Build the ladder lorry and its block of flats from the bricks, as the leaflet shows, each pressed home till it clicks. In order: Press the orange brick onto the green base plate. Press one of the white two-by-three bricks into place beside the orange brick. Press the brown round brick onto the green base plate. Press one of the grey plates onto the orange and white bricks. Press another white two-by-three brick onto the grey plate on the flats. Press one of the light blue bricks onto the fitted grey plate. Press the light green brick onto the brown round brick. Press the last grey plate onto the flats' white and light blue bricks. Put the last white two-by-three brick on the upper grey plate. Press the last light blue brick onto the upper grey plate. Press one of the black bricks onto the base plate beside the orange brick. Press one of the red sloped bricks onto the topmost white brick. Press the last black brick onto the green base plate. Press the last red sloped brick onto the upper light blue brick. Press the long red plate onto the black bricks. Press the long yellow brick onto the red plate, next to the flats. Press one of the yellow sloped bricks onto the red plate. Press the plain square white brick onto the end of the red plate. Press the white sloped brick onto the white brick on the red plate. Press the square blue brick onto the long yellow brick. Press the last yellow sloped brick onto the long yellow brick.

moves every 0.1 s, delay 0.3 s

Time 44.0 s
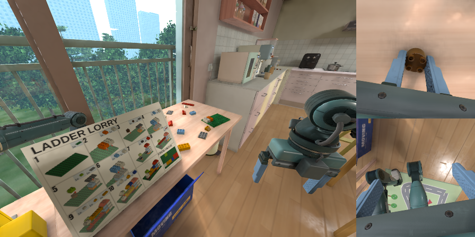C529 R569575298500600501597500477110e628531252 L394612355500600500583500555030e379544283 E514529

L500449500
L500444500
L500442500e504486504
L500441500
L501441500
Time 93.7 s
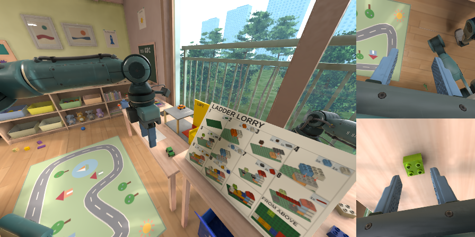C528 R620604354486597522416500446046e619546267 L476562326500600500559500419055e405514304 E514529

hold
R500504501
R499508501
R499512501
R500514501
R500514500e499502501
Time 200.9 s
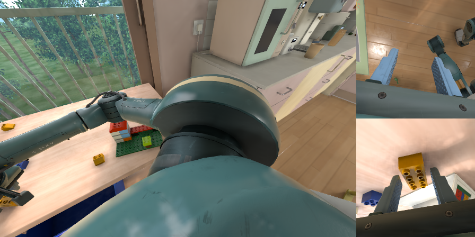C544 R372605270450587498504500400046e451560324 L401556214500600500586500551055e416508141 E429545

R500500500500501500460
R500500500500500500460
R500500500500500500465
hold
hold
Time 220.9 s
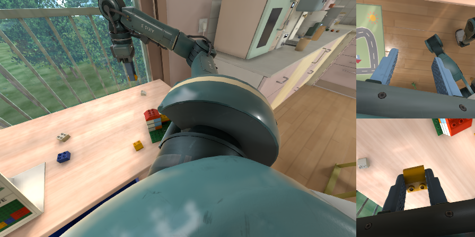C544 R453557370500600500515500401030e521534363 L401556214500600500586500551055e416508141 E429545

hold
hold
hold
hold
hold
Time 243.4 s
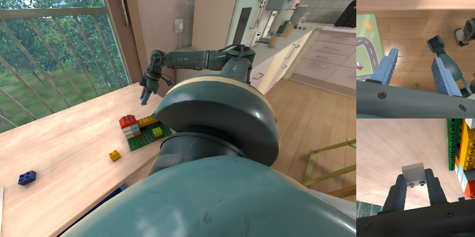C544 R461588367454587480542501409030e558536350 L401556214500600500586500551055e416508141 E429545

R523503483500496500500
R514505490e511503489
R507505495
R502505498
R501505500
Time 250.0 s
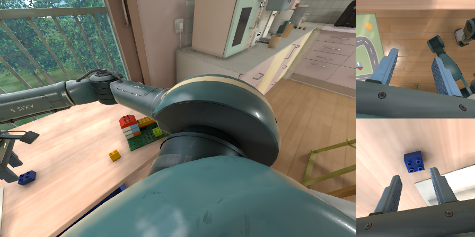C544 R372596285479597485558500418046e450546328 L401556214500600500586500551055e416508142 E429545

hold
hold
R501499500
R502500499
hold
hold
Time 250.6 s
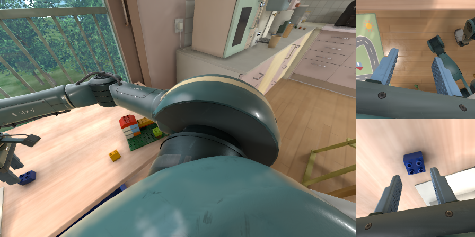C544 R372598285479597485558500418046e450546328 L401556214500600500586500551055e416508141 E429545

hold
R500504500
R500508500
R500513500
R500515500
R500514500
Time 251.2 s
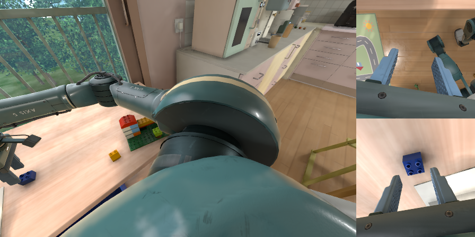C544 R372599285479597485558500418046e450547328 L401556214500600500586500551055e416508141 E429545

R500512500
R500508500
R500505501
hold
hold
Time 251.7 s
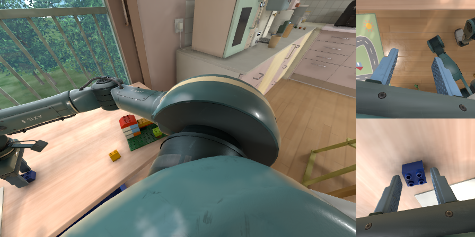C544 R372605285479597485558500418046e451550327 L401556214500600500586500551055e416508141 E429545

R500500500500500500460
R500500500500500500460
R500500500500500500460
R500500500500500500466
hold
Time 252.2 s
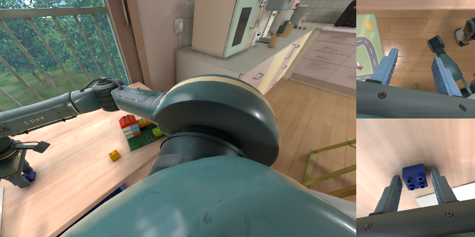C544 R372606285479597485558500418038e451550327 L401556214500600500586500551055e416508141 E429545

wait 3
R500492499
R502484500
R510478505501500499500
R521478511502500498500
R531479516502500496500e516485524
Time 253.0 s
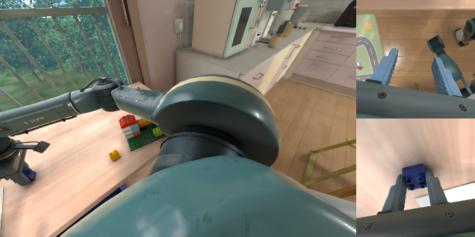C544 R372604285479597485558500418030e451549328 L401556214500600500586500551055e416508141 E429545

R538481520502500495500
R541484522503500495500
R542486521503500495500
R540488520503500495500
R536492518502500495500
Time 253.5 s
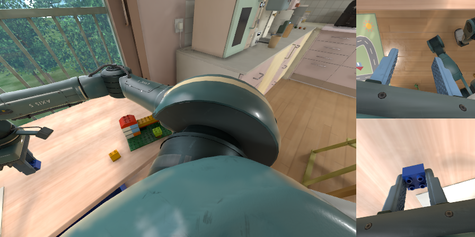C544 R384594291482598488558500418030e457543337 L401556214500600500586500551055e416508141 E429545

R529498515502500496500
R522502511502500497500
R513505507
R506506503
R502504501500500499500
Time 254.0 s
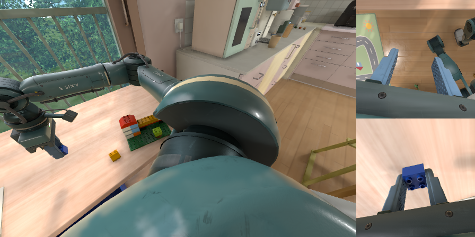C544 R403589301489599493558500418030e469540349 L401556214500600500586500551055e416508141 E429545

hold
hold
hold
B498496499
B494488498
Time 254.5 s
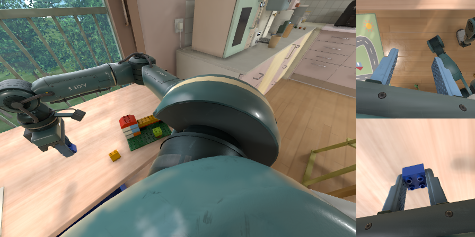C544 R407591303492599494558500418030e472541350 L401556214500600500586500551055e416508141 E429545

B489480497
B485473496
R500500500 B483469496
B483468495
B484471495
B486475496
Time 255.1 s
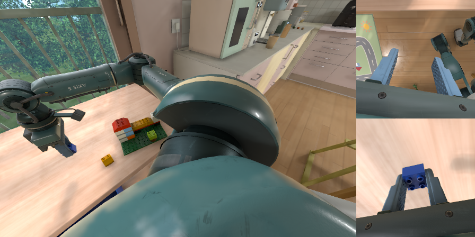C544 R407591303492599494558500418030e472541350 L401556214500600500586500551055e416508142 E429545

B490481498
B495489499
hold
hold
hold
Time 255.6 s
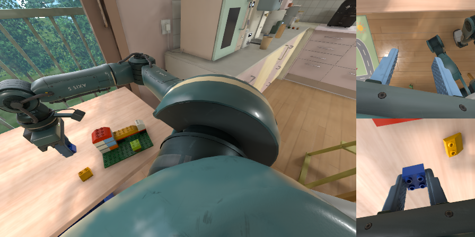C544 R406591303491599494558500418030e471541350 L401556214500600500586500551055e416508141 E429545

hold
hold
R501491501
R504482503
R511473507499501501500
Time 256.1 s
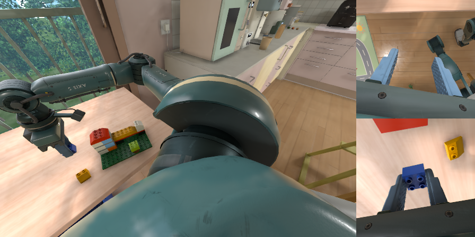C544 R406591303492599494558500418030e472541350 L401556214500600500586500551055e416508141 E429545

R519468513498501502500
R528468519498502503500
R535471523497502503500
R540476526497503504500
R542481528497503504500
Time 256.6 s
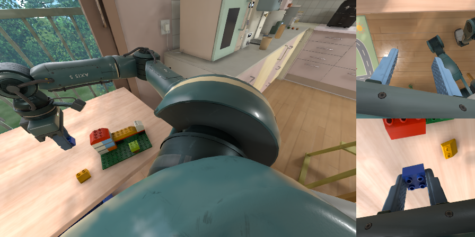C544 R411581306490599493557500418030e477537353 L401556214500600500586500551055e416508141 E429545

R542495528497502504500
R539510527497502504500
R530525520
R519534513499501501500
R509535506
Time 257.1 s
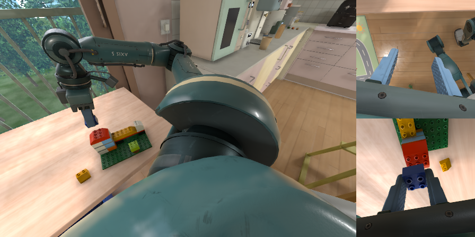C544 R433571321481597488553500415030e510536363 L401556214500600500586500551055e416508141 E429545

R504528503
R501519501500500501500
R500511500
R500507500
R500505500
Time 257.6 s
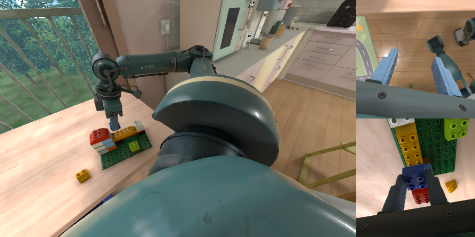C544 R440585325479597487552500415030e520539363 L401556214500600500586500551055e416508141 E429545

R500504500
hold
R500501500
R500501500
hold
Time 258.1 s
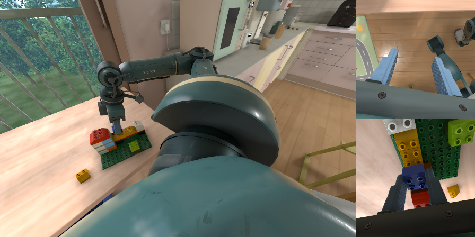C544 R440590326478597487552500415030e521540363 L401556214500600500586500551055e416508141 E429545

hold
hold
R497501498
R494503496500501500500
R492504496
R493504496501501500500
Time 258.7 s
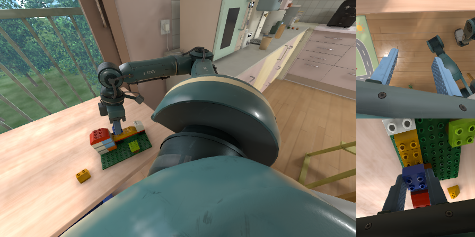C544 R440590326478597487552500415030e520540363 L401556214500600500586500551055e416508141 E429545

hold
R499502499
R500502500
R500502500
R500502500
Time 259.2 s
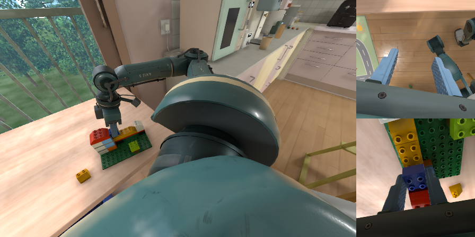C544 R437591324478597488551501414030e517541363 L401556214500600500586500551055e416508141 E429545

R500503500
R500506500
R500509500
R500512500
R501513500500500500500
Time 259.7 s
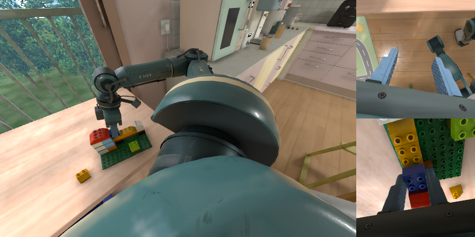C544 R437593324478597488551501414030e517541363 L401556214500600500586500551055e416508141 E429545

R501514500
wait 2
R500507500
R500502500500500500510
R500500500500500500508
hold
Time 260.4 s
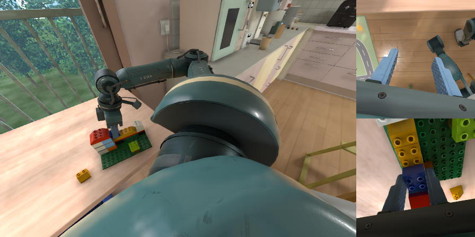C544 R437594324477597488551501414030e517541364 L401556214500600500586500551055e416508142 E429545

R500499500
hold
hold
R500491500
R500481500e499491501
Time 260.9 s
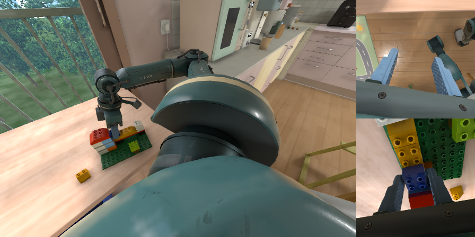C544 R437594324477597488551501414038e517541363 L401556214500600500586500551055e416508141 E429545

R499468500e497490500
R498462497500503499508e492492500
R493467487501514497500e475494500
R488478476502525495500e459493497
R485489469502531494500e450494495
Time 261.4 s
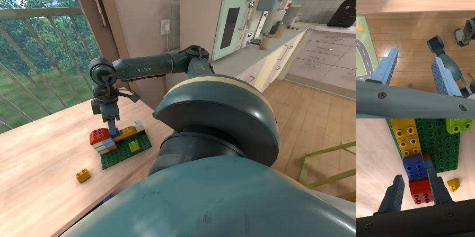C544 R437582323477597488549501413038e516538363 L401556214500600500586500551055e416508141 E429545

R484497468501533493500e446494490
R484503469500533493500e448496487
R484505469500533494500e451497484
R485508469499533494500e455499482
R485511469498533494500e459499480
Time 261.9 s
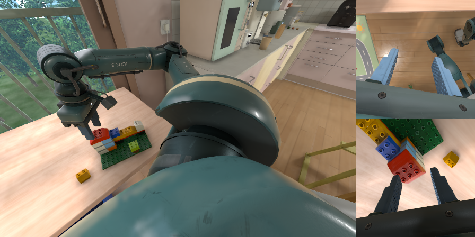C544 R430576309485599500500500400046e491535360 L401556214500600500586500551055e416508142 E429545

R485518469498533494500e463503480
R485524470497532495500
R488530475497527496500
R491534482498520497500
R495530490498512499500
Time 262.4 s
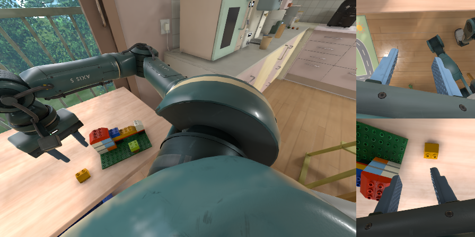C544 R422583293497600502445500417046e471536350 L401556214500600500586500551055e416508142 E429545

R498523495499506500500
R499515498
R499508499
R500504500
hold
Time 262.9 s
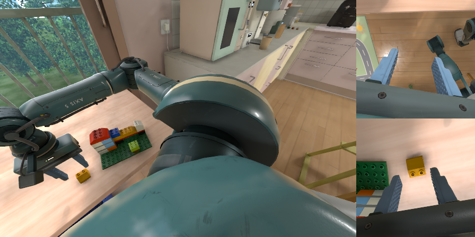C544 R419597287500600500429500430046e466543346 L401556214500600500586500551055e416508141 E429545

hold
hold
R501503500
R501508500
R501513500
R500515500
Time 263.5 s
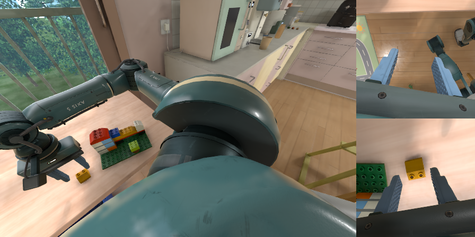C544 R419598287500600500429500430046e466544346 L401556214500600500586500551055e416508141 E429545

R500514499
R500511500
R500507500
R500505500
hold
